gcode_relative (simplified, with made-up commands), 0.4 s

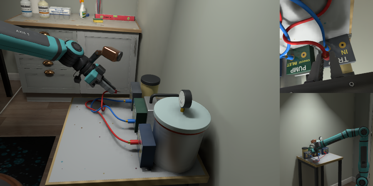R 545 427 86, 75 6 -66, -8 100 -1, 15. Camera 700 -333 517, -4 87 -49, 99 9 9

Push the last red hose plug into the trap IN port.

G91 G1 X11.2 Y26.5 Z-30.4 A-0.3 B0.3 C4.7 S0.1
